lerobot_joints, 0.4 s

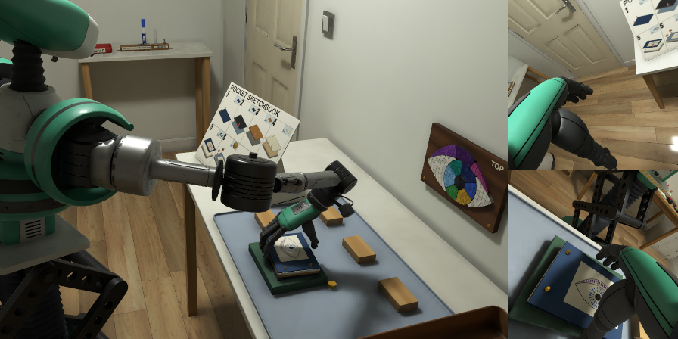R joints 90 55 -101 61 -60 101 38, 458 -390 54, 0 3 -100, -82 57 2, 96, tips 1 -17 118, 22 113 118, 3 111 119, -15 113 117, -29 112 97. L joints 7 75 50 113 83 -104 12, 384 457 386, 0 0 -100, -100 0 0, 96, tips 15 12 123, 21 -106 124, 4 -106 125, -13 -107 122, -28 -104 102. Torso joints 227. Base. Camera -329 -978 771, 66 60 -45, 69 -72 3
{"right_j1.pos": 89.5, "right_j2.pos": 55.1, "right_j3.pos": -101.1, "right_j4.pos": 61.0, "right_j5.pos": -60.4, "right_j6.pos": 100.8, "right_j7.pos": 38.0, "right_grip.pos": 100, "right_thumb_x.pos": 1.5, "right_thumb_y.pos": -16.6, "right_thumb_z.pos": 118.5, "right_index_x.pos": 22.4, "right_index_y.pos": 112.5, "right_index_z.pos": 117.8, "right_middle_x.pos": 2.8, "right_middle_y.pos": 111.2, "right_middle_z.pos": 119.1, "right_ring_x.pos": -15.2, "right_ring_y.pos": 112.9, "right_ring_z.pos": 117.5, "right_little_x.pos": -29.2, "right_little_y.pos": 111.6, "right_little_z.pos": 97.2, "left_j1.pos": 6.6, "left_j2.pos": 75.1, "left_j3.pos": 49.9, "left_j4.pos": 113.1, "left_j5.pos": 83.2, "left_j6.pos": -103.7, "left_j7.pos": 11.8, "left_grip.pos": 100, "left_thumb_x.pos": 15.0, "left_thumb_y.pos": 12.0, "left_thumb_z.pos": 123.1, "left_index_x.pos": 21.1, "left_index_y.pos": -105.7, "left_index_z.pos": 124.2, "left_middle_x.pos": 4.0, "left_middle_y.pos": -106.2, "left_middle_z.pos": 125.3, "left_ring_x.pos": -12.6, "left_ring_y.pos": -106.9, "left_ring_z.pos": 121.5, "left_little_x.pos": -28.1, "left_little_y.pos": -104.4, "left_little_z.pos": 102.2, "t1.pos": 226.9, "forward.pos": 0.0, "left.pos": 0.0, "turn_left.pos": 0.0}

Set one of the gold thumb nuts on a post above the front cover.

{"right_j1.pos": 92.7, "right_j2.pos": 57.0, "right_j3.pos": -99.9, "right_j4.pos": 63.6, "right_j5.pos": -60.4, "right_j6.pos": 104.1, "right_j7.pos": 40.4, "right_grip.pos": 100, "right_thumb_x.pos": 16.8, "right_thumb_y.pos": -24.6, "right_thumb_z.pos": 116.3, "right_index_x.pos": 20.7, "right_index_y.pos": 117.6, "right_index_z.pos": 117.4, "right_middle_x.pos": 3.8, "right_middle_y.pos": 116.9, "right_middle_z.pos": 118.2, "right_ring_x.pos": -12.6, "right_ring_y.pos": 118.8, "right_ring_z.pos": 113.6, "right_little_x.pos": -28.2, "right_little_y.pos": 115.6, "right_little_z.pos": 93.2, "left_j1.pos": 6.6, "left_j2.pos": 75.1, "left_j3.pos": 49.8, "left_j4.pos": 113.1, "left_j5.pos": 83.2, "left_j6.pos": -103.7, "left_j7.pos": 11.9, "left_grip.pos": 100, "left_thumb_x.pos": 15.0, "left_thumb_y.pos": 12.0, "left_thumb_z.pos": 123.1, "left_index_x.pos": 21.1, "left_index_y.pos": -105.7, "left_index_z.pos": 124.2, "left_middle_x.pos": 4.0, "left_middle_y.pos": -106.2, "left_middle_z.pos": 125.3, "left_ring_x.pos": -12.6, "left_ring_y.pos": -106.9, "left_ring_z.pos": 121.5, "left_little_x.pos": -28.1, "left_little_y.pos": -104.4, "left_little_z.pos": 102.2, "t1.pos": 226.9, "forward.pos": -0.1, "left.pos": -0.1, "turn_left.pos": 0.0}
